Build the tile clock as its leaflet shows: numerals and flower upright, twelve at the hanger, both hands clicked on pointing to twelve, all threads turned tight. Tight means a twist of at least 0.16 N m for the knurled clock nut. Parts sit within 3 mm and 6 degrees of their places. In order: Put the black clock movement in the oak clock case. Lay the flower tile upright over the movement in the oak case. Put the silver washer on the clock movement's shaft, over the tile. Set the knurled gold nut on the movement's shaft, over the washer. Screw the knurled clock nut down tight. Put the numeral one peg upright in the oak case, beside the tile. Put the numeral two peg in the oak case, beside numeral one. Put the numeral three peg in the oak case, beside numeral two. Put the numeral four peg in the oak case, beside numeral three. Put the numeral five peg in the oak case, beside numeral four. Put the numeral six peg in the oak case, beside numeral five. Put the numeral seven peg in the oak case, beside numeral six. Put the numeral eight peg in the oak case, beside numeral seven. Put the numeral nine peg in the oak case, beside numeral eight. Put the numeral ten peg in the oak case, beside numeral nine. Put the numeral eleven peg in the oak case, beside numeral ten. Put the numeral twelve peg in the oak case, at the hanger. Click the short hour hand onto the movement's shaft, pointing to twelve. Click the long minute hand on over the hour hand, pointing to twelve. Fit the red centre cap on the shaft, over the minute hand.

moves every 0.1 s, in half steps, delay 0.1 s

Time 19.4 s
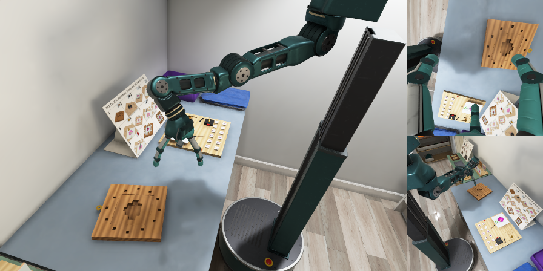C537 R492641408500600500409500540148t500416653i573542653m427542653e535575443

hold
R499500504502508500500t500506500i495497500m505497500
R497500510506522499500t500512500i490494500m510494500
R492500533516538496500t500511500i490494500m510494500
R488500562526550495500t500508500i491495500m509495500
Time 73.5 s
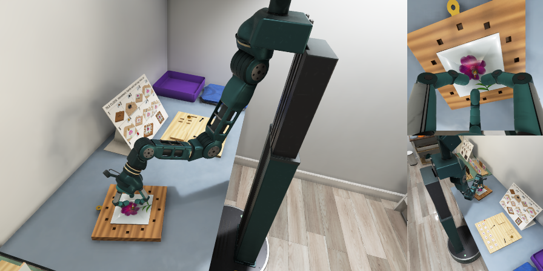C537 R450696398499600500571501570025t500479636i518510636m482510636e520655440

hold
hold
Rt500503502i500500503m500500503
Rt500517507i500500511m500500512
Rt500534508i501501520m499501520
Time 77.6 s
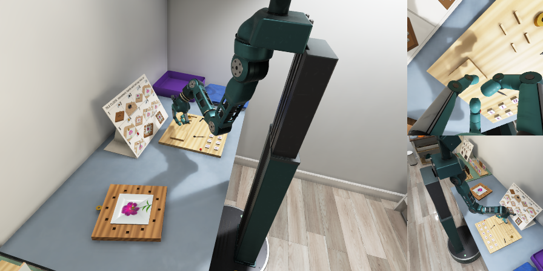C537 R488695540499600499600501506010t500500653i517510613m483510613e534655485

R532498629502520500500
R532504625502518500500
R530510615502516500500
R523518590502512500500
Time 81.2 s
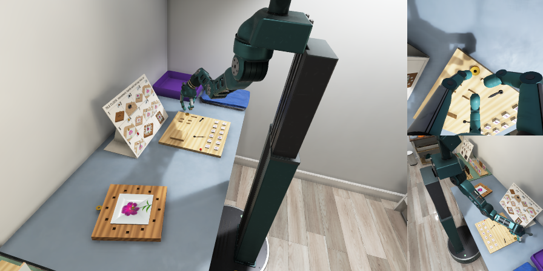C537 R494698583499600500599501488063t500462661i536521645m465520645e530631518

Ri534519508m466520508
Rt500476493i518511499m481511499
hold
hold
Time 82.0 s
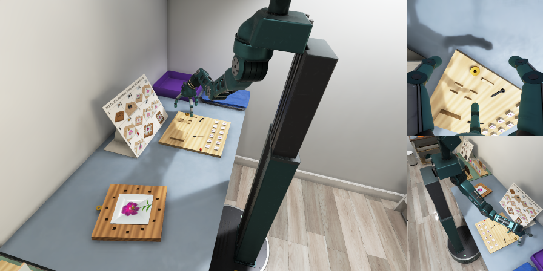C537 R494698583499600500597501477131t500427652i564537653m435537653e530633516

R500500500502524500500t500506500i490494500m510494500
R500502500500524500500t500504500i490494500m510494500
R500502500500524500500t500504500i490494500m510494500
R500502500502524498500t500506500i490494500m510494500
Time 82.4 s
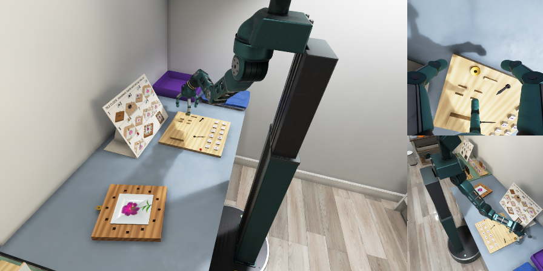C537 R494698583499600500591501459108t500434653i552530653m447530653e530636513

R500504498500524498500t500508500i490494500m510494500
R500502498500524500500t500509500i490494500m510494500
R500504498502524500500t500509499i490494495m510494496
R500508500502524500500t500508500i490494491m510494492
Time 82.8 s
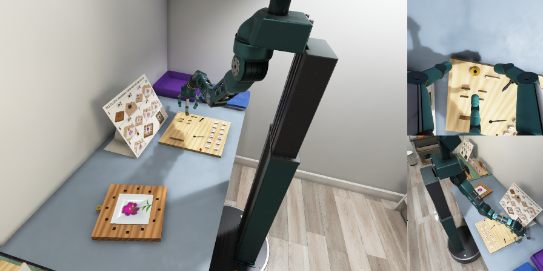C537 R494699583500600500582500443081t500445652i539523651m460523652e530639510

R500510500500520500500t500508500i490494486m510494487
R500512500500516500500t500511497i490494489m510494488
R500514500500512500500t500512492i491495493m510494492
R500512500500506500500t500511489i497498498m503498497
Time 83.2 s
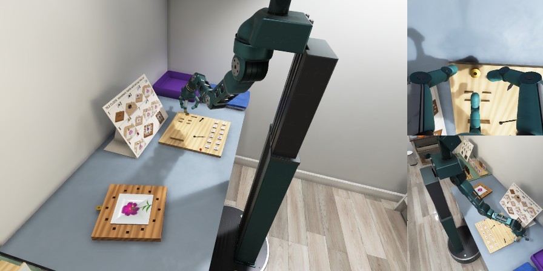C537 R494702583500600500574500433051t500458649i526515637m474515638e529640509

R500508498500502500500t500512488i497498499m503499499
R500502500t500511492m502499500
Rt500507497m501499499
Rt500496504i496498498m504497498
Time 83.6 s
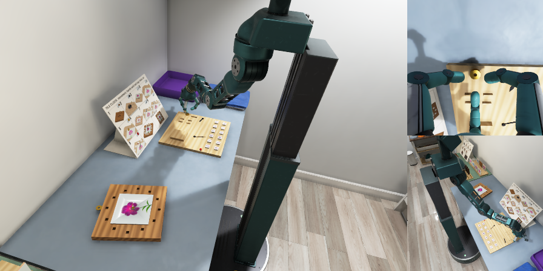C537 R494703583500600500573500432038t500472637i523513637m476514637e529640509

Rt500494503i499500500m501500500
Rt500500498
Rt500504496
Rt500504497
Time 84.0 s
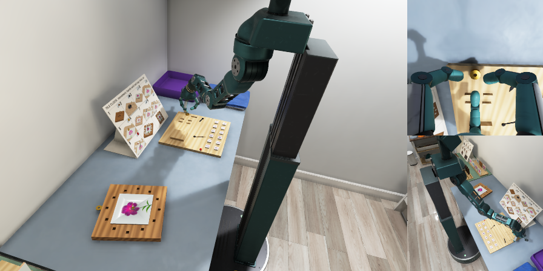C537 R494703583500600500573500432038t500470638i522513636m478513636e529640509

Rt500504499
R500504498
R500524498
R500542500
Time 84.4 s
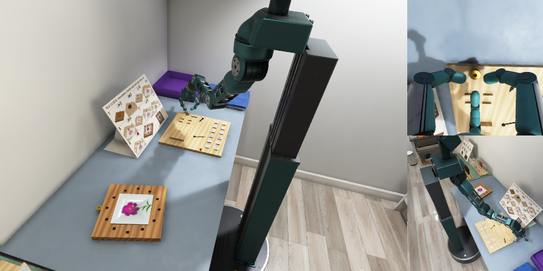C537 R494705583500600500573500432035t500474637i522513636m477513636e529640509

R500542502500500498500
R500532500
R500516500
hold
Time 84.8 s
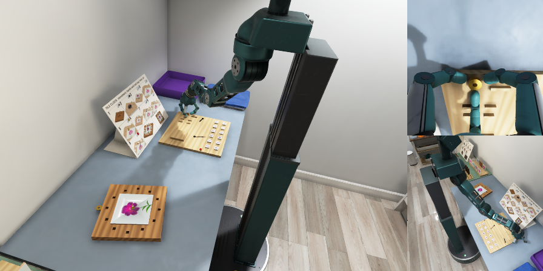C537 R494712583501600500573500432035t500474636i522513636m478513636e528638511

hold
Rt500502500i497498500m503499500
Rt500504500i496498500m504498500
Ri496498500
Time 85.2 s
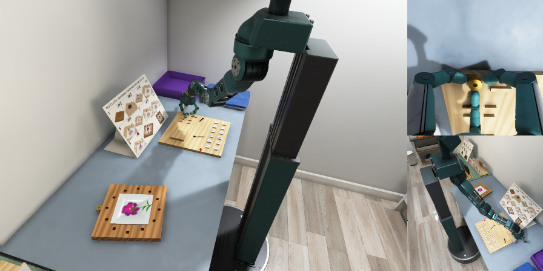C537 R494712583501600500573500432031t500476636i520512636m479512636e528638511

Rt500504500i496498500m504498500
Ri496498500m504498500
R500504498t500503500i496498500
Rt500503500i496498500m504498500
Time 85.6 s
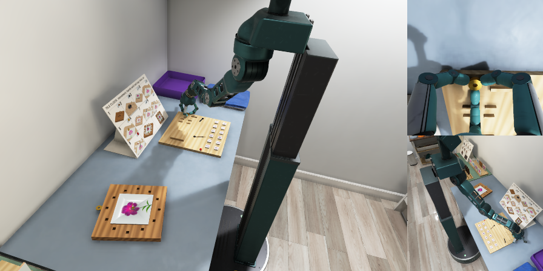C537 R494712583501600500573500432022t500480636i516509636m483510636e528638511

Rt500499500i499500500m500500501
Rt500501499i497498498m503498498
Rt500504497i494496495m506496495
Rt500506497i492495495m508495495
hold
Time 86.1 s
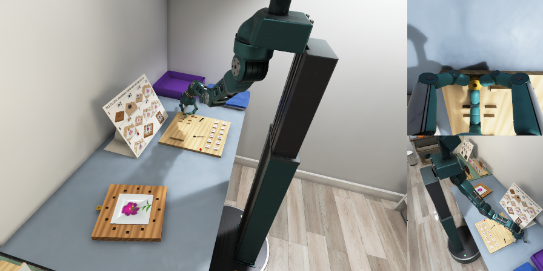C537 R494712583501600500573500432020t500481635i515509635m484509635e528638511

Rt500504498
hold
hold
R500472496
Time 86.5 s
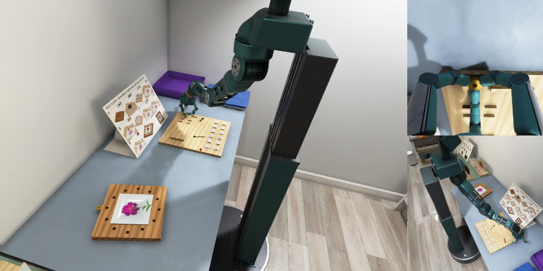C537 R494712583501600500573500432019t500481635i515509635m484509635e528638511

R496444486500494500500
R485428458500478500500
R474430423498460500500
R465452394498446500500
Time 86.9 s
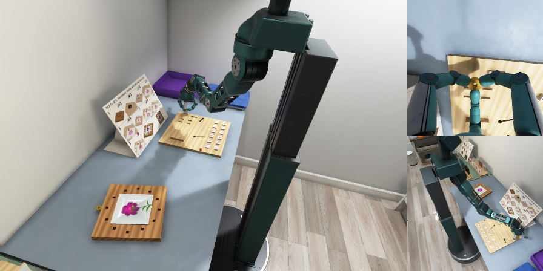C537 R491698574500600501583500445019t500481635i515509636m484509636e530645502

R460478376500436500500
R459496368498432500500
R459500368498432498500
R459500368498432498500
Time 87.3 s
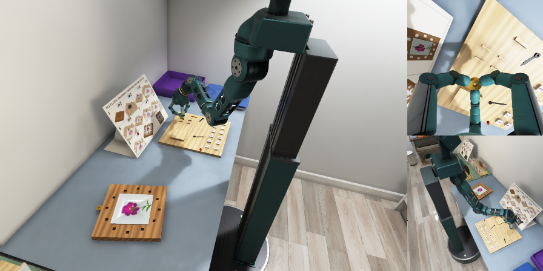C537 R482695546500600502600500491019t500481635i515509636m484509636e530653487

R459500366498430500500
R461502364496430500500
R463502366496432500500
R465500365498432500500
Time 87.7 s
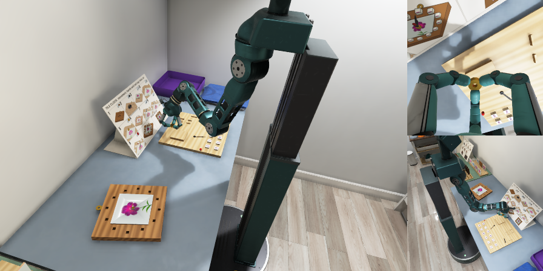C537 R474695517500600501591499541019t500481635i515509636m484509636e531657476

R465500365498432500500
R465502365498432500500
R467502363498432498500
R469500365498432498500
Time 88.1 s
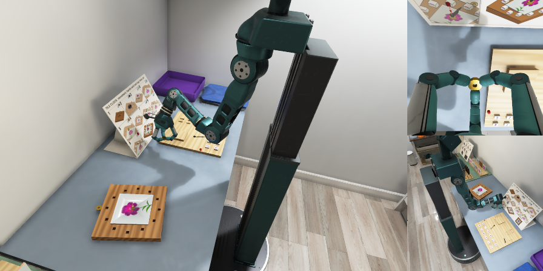C537 R466695488500600502559498581019t500481635i515509636m484509636e529658467

R469500365496432500500
R471500363497436504500
R473500362499440506500
R473500362499442508500
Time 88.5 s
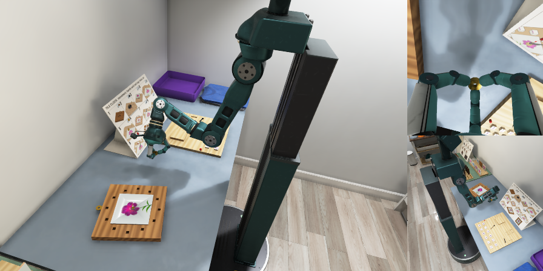C537 R460695458497600502515499599019t500481635i515509636m484509636e525658460

R473500362499442508500
R475500362499442508500
R477500362497440506500
R477502364498438502500
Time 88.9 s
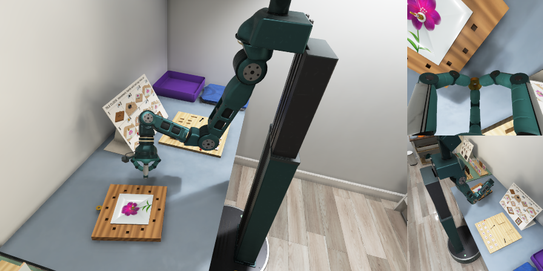C537 R455695428492600500472498596019t500481635i515509636m484509636e518656452

R477502366500436498500
R479508382503436494500
R484514403505440489500
R492520435503456490500
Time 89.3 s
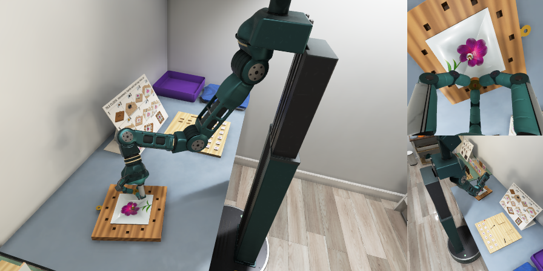C537 R450698403497600500431498572019t500481635i515509636m484509636e502646438

R496522464499474494500
R498516486500488498500
hold
hold
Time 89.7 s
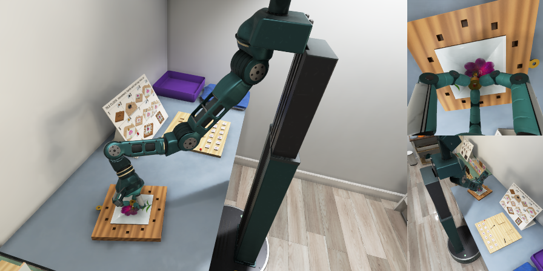C537 R450701398500600500422500563019t500481635i515509636m484509636e497641434

R500518500
R498536500
R498534500
R498524502
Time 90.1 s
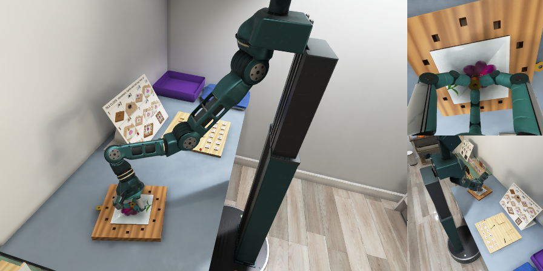C537 R450706398500600500423500563019t500481635i515509636m484509636e497641434

R500512502
hold
hold
R500502500500532500500
